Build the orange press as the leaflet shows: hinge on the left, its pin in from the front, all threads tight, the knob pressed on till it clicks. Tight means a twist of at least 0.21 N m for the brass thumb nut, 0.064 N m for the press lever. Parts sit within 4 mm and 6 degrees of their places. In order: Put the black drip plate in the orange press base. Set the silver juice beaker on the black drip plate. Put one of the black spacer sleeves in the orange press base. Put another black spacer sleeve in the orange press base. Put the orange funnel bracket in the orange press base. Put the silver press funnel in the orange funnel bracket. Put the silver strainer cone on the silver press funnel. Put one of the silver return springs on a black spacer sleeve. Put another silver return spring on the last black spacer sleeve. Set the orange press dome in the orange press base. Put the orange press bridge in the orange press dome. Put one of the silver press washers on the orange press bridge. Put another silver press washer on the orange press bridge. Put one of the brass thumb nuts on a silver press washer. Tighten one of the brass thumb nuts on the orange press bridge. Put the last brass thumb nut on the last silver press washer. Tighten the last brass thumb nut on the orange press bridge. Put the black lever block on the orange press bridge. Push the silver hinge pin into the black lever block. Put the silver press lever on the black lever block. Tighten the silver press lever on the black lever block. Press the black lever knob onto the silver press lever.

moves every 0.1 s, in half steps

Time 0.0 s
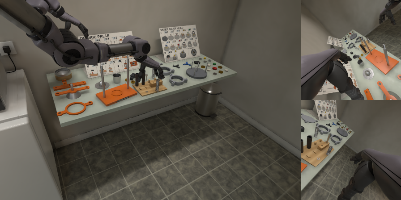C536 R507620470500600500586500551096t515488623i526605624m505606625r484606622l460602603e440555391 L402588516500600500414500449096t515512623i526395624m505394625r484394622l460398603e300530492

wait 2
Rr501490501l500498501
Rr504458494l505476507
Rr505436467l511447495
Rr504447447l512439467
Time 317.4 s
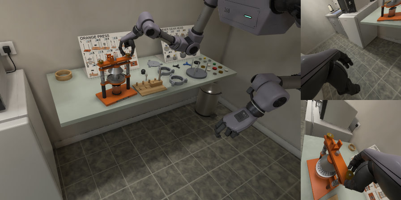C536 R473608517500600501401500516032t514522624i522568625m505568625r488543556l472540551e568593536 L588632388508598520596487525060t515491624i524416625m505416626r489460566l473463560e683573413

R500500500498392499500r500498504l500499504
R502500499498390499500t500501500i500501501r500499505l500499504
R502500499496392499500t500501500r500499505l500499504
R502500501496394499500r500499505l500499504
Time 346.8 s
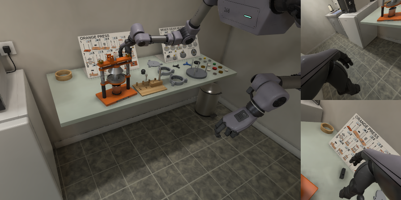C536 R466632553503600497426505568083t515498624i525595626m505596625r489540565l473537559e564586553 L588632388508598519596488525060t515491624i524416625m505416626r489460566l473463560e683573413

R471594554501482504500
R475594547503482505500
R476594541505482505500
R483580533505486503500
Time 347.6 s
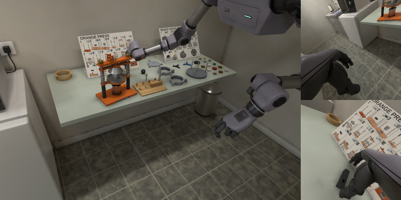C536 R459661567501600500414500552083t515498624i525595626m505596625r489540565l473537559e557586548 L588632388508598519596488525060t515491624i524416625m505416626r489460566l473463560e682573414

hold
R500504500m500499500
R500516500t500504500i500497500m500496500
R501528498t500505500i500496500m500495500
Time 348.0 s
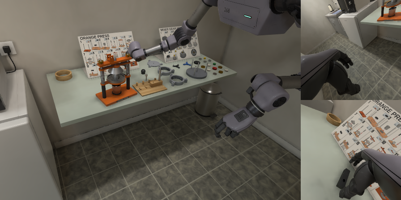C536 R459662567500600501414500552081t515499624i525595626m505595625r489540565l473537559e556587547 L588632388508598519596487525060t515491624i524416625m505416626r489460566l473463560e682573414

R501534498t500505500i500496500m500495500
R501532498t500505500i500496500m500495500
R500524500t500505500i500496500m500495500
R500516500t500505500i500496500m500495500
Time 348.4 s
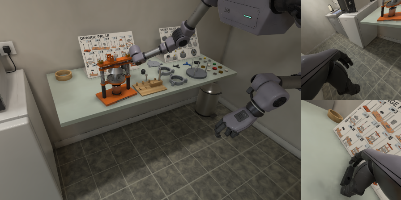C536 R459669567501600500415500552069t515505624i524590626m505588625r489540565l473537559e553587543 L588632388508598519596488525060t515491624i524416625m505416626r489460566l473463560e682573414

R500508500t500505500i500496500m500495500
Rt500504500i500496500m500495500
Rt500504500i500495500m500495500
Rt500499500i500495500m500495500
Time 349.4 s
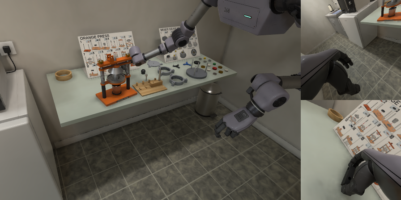C536 R459670567500600501415500552057t515508624i523580626m505580625r489540565l473537559e553587542 L588632388508598519596487525060t515491624i524416625m505416626r489460566l473463560e682573414

R500498500t501523498i499490499m500490498l500500497
R500484500t502524497i499488498m500488497r500500497
R499468498500498500500t502523497r500500497l500500498
R496446491499486502500i499487498l500500498
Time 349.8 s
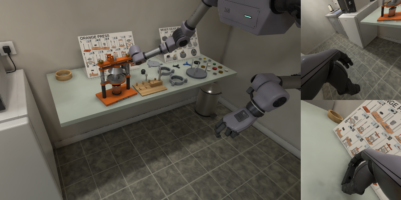C536 R459666566500600501414500552055t515510624i523580625m505580625r489541561l473537556e555587544 L588632388508598519596487525060t515491624i524416625m505416626r489460566l473463560e682573414

R496428478498474501500r500500497l500500498
R493418463498468499500
R491412450500464500500i499488499r500501497l500501498
R491412442500464500500
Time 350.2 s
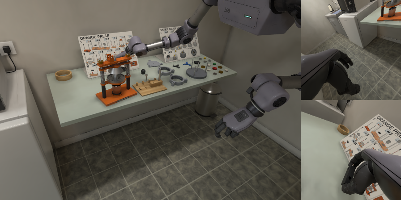C536 R458650559499600501405499532055t515510624i523580625m505580625r488541558l473538554e561585553 L588632388508598519596487525060t515491624i524416625m505416626r489460566l473463560e682573413

R492412438498464499500
R491414435498466499500r500501499l500501498
R489414433500466500500
R490414431500464500500
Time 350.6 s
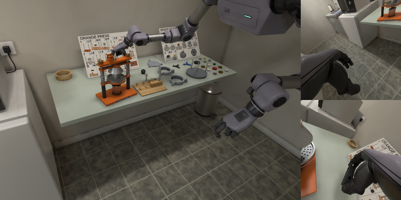C536 R456632545499600501400499507055t515510624i523580626m505580625r488542556l473539551e562582558 L588632388508598519596487525060t515491624i524416625m505416626r489460566l473463560e682573414

R489416433500466500500
R489416433500466500500
R490416431498466499500
R492418429498464499500
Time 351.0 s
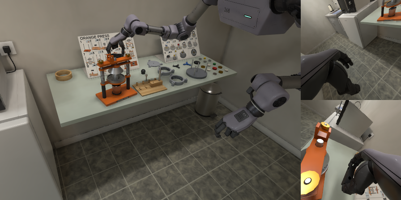C536 R454615531499600501402499482055t515510624i523580626m505580625r488542556l472539551e556581557 L588632388508598519596487525060t515491624i524416625m505416626r489460566l473463560e682573414

R493418428500464500500
R495426426500464500500
R498434425500462500500
R500452425500462500500
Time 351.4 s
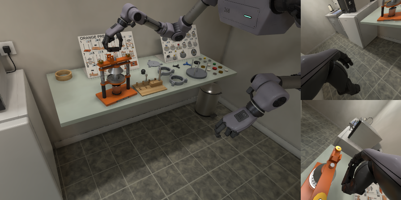C536 R454599515498600501410499456055t515510624i523580626m505580625r488542556l472539551e547581550 L588632388508598519596488525060t515491624i524416625m505416626r489460566l473463560e682573414

R503470428501464498500
R505494437501468498500
R505510452501476498500
R503510472499486498500
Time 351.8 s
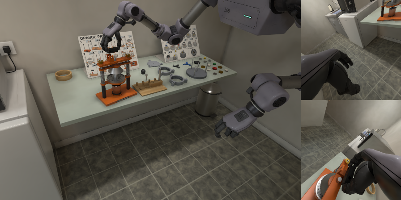C536 R455597502499600501423500436055t515510624i523580626m505580625r488542556l472539551e542583538 L588632388508598519596487525060t515491624i524416625m505416626r489460566l473463560e682573414

R501502490
hold
Rt503523497m500488498r500501499l500501500
hold
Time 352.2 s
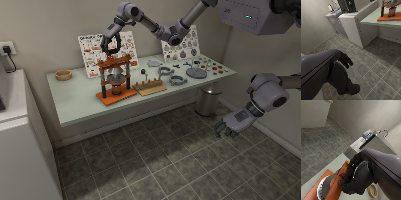C536 R455597500500600500424500435055t515510625i523580626m505580625r488542556l472539551e542584537 L588632388508598519596487525060t515491624i524416625m505416626r489460566l473463560e682573414

R500500500499502498500
R500504500497504497500
R500506500
R500508500
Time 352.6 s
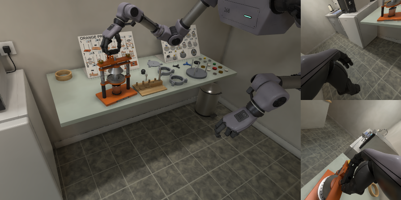C536 R455598500501600499423500436055t516510625i523580626m505579625r488543555l472540551e542584537 L588632388508598519596487525060t515491624i524416625m505416626r489460566l473463560e682573414

R500506500
R500506500
hold
hold
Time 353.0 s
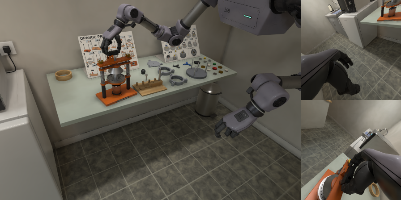C536 R455599500501600499423500436055t516510625i523580626m505579625r488543555l472540551e543584537 L588632388508598519596487525060t515491624i524416625m505416626r489460566l473463560e682573414

hold
R500508500
R500516500501498502500
R500520500501496502500
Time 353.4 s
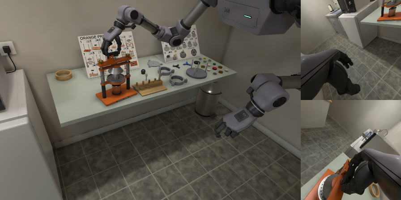C536 R455602500500600499424499435055t516510625i523580626m505580625r488543555l472540551e544585537 L588632388508598519596487525060t515491624i524416625m505416626r489460566l473463560e682573414

R500520500501496502500
R502512501
R502504501
hold
hold
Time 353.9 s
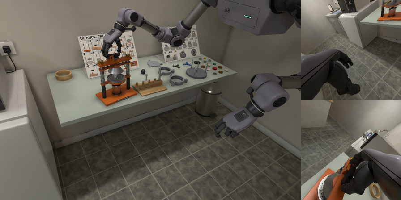C536 R455604500499600500425499434055t516510625i523580626m505580626r488543555l472540551e545585537 L588632388508598519596488525060t515491624i524416625m505416626r489460566l473463560e682573414

R500502500500502500500t500512499i500494499m500494499
Rt500499500i500499500m500499500
Ri500501500m500501500
hold
Rt501500500i500501500m500501500
Rt500499500i500501500m500501500
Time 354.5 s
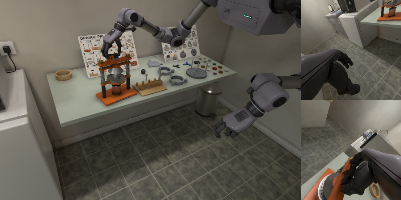C536 R455604500499600500424499435059t516508625i524582626m505582626r488543555l472540551e545585536 L588632388508598519596488525060t515491624i524416625m505416626r489460566l473463560e682573414

Rt500495500i501505500m500505500r500500501
Ri501507500m500507500r500498505l500499504
Rt499497500i501505500r500499505
R500498500t499501500i500499500m500498500r500497509l501498508
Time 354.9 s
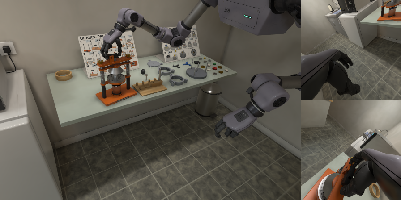C536 R455604500499600500424499435069t515504625i524588626m505588626r488542560l473539555e545585536 L588632388508598519596488525060t515491624i524416625m505416626r489460566l473463560e682573414

R500480500t499506500i499494500m500492500
R501458502500502500500t500509500i499490500m500489500
R502454521500512500500t500511500i499490500m500494500r500500502
R506464545500524500500t500510500i500496500m500495500
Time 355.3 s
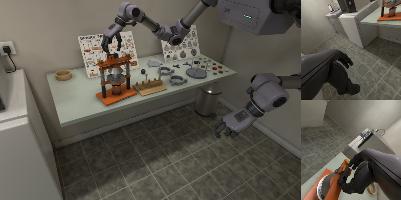C536 R455596503499600500420499440050t515513625i523577626m505578626r489540566l473538560e544584539 L588632388508598519596488525060t515491624i524416625m505416626r489460566l473463560e682573414

R512476561500532500500t500503500i500496500m500496500
R511484565500534500500t500503500
R508492546501524498500m500498499
R503496519t500508499i500495499m500496499r500500498l500500499
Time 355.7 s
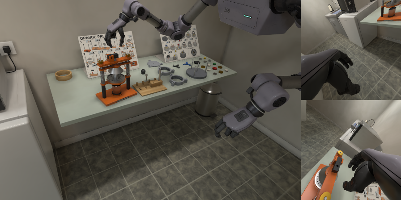C536 R457593515500600500410500457042t515517625i523575626m505574625r489540566l473538560e547580553 L588632389508598520596487525060t515491624i524416625m505416626r489460566l473463560e683573413

R499500502t500502500i500500499m500500499r500500499l500499500
Ri500501500m500501500r500500501l500499500
Rr500500501l500500501
Rl500501500 B497506495
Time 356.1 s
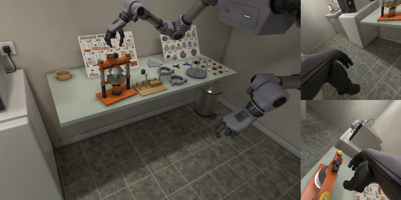C536 R457593515500600500410500457041t515519625i523575625m505574625r489540566l473537560e547580553 L588632388508598519596488525060t515491624i524416625m505416626r489460566l473463560e682573414

B491519484
B485534472
B481544464
B480549460
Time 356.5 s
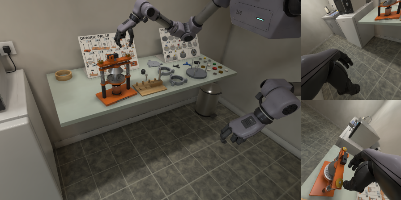C536 R474594516500600500406500465041t515519625i523575625m505574625r489540566l473538559e563580548 L593632379509598518598487516060t515491624i524416625m505416626r489460566l473463560e688573399

B481547461
B484539467
B489527477
B495512490
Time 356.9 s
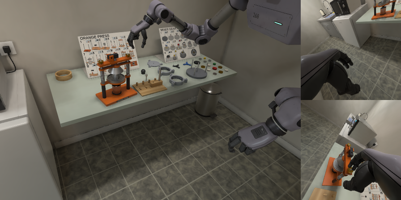C536 R490594515500600500404500473041t515519625i523575625m505574625r489540566l473538559e584580538 L596632368511598518599487508060t515491624i524416625m505416626r489460566l473463560e693573378

hold
hold
hold
hold
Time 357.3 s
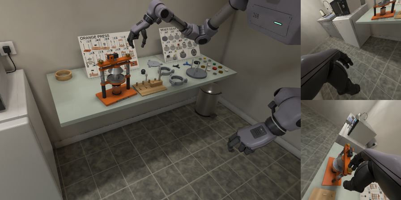C536 R489593516500600500404500473041t515519625i523575625m505574625r489540566l473538559e584580538 L596632369511598518599488508060t515491624i524416625m505416626r489460566l473463560e693573377

hold
hold
R506528519500510500500
R512558539500522500500
R519580552500530498500
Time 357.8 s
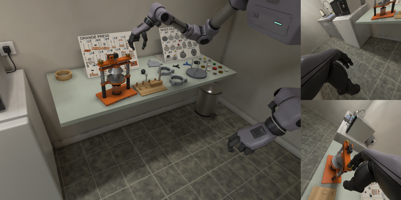C536 R490599520500600500402500480041t515519625i523575625m505575625r489540566l473538559e588580540 L596632369511598518599487508060t515491624i524416625m505416626r489460566l473463560e693573377

R521588558500532500500
R521590560500534500500
R522588562502534500500
R523590560502534500500
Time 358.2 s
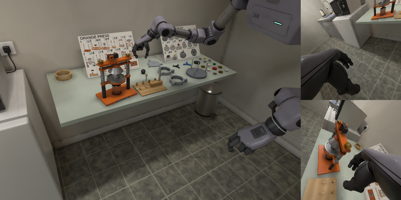C536 R494618532501600500400501505041t515519625i523575625m505575625r489540566l473538559e599582542 L596632369511598518599487508060t515491624i524416625m505416626r489460566l473463560e693573377

R522592562500534500500
R522590562500534502500
R523586560502534502500
R525588558502534500500
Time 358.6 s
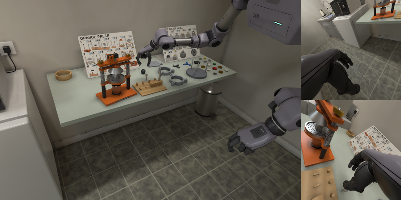C536 R499637546501600500404501530041t515519625i523575625m505575625r489540566l473538559e604584540 L596632369511598518599488508060t515491624i524416625m505416626r489460566l473463560e693573377

R523584556500532500500
R518568546500526500500
R513550535502518500500
R506528519502510502500
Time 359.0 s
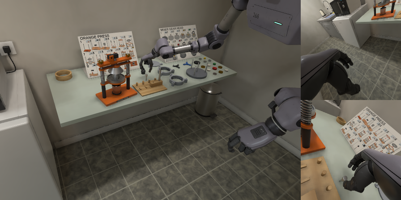C536 R503652556501600500412501547041t515519625i523575625m505575625r489540566l473538559e604586537 L596632369511598518599488508060t515491624i524416625m505416626r489460566l473463560e693573377

hold
R500502500
R500500500
hold
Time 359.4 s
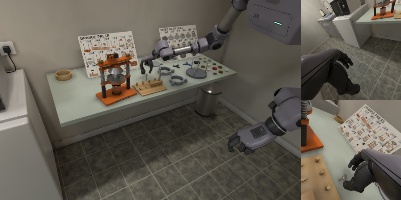C536 R504653557500600500413500548041t515519625i523575625m505575625r489540566l473538559e604586536 L596632369511598518599488508060t515491624i524416625m505416626r489460566l473463560e693573377

hold
hold
R498498502
hold
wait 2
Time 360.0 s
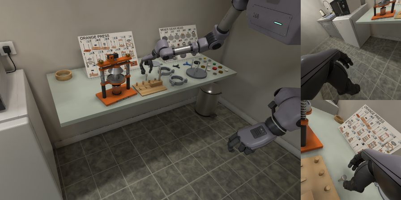C536 R503653557500600500413500548041t515519625i523575625m505575625r489540566l473538559e604586536 L596632369511598518599488508060t515491624i524416625m505416626r489460566l473463560e693573377

R500514498t500503500i500498500m500499500
R502526498t500506500i500495500m500495500
R502528498
R500524498t500505500i500495500m500495500
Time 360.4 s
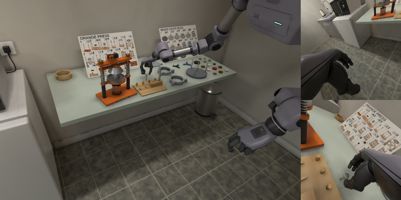C536 R504657557500600500413500548032t515524625i523571625m505571625r489540566l473538559e603587534 L596632369511598518599487508060t515491624i524416625m505416626r489460566l473463560e693573377

R500520498t500505500i499495500m500495500
R500516500t500505500i499495500
Rt500505500i499495500m500495500
R500502500500502500500t500505500i499494500m500495500
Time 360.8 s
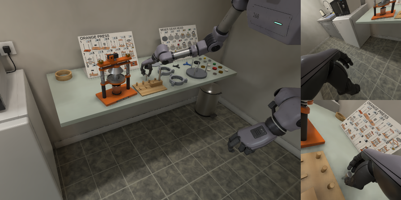C536 R504661557500600500413500548021t515529625i522565626m505566625r489540566l473538559e602588532 L596632369511598518599488508060t515491624i524416625m505416626r489460566l473463560e693573377

Rt500504500i499494500
Rt500505500i499494500m500495500
Rt500505500i499494500m500495500
Rt500500499i500499499m500495500
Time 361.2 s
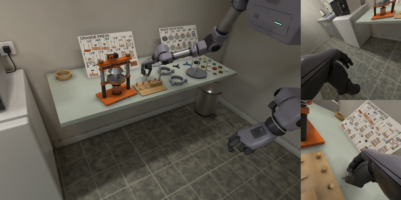C536 R504660557500600500413500549013t515533625i522560626m505560625r489540566l473538559e602588532 L596632369511598518599488508060t515491624i524416625m505416626r489460566l473463560e693573377

Rt500503499i500497499m500499500
Rt501512496i499494497m500497498r500500499l500500499
Rt502520494i499490497m500495497r500500497l500500497
Rm500494497
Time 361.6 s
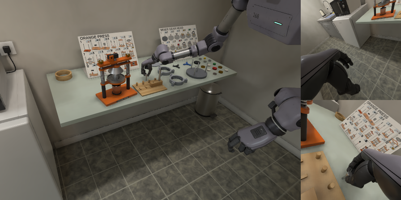C536 R504661557500600500413500549011t514533624i522559625m505559625r489540566l473538559e602588532 L596632369511598518599488508060t515491624i524416625m505416626r489460566l473463560e693573377

Rt502517495r500500497
R500496500i499490497m500493497r500500497l500500498
R500484500l500500498
R500470502r500500497l500500498
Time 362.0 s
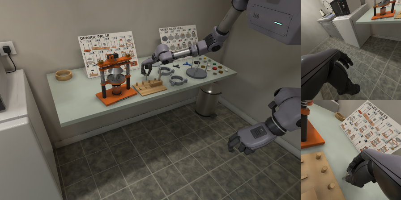C536 R504659556500600500413500549010t514534625i522559626m505559625r489540561l473538555e603588533 L596632369511598518599488508060t515491624i524416625m505416626r489460566l473463560e693573377

R500464502t503516495r500501497l500500498
R500464500
R498464496504498500500r500501497l500501498
R497462490512494501500
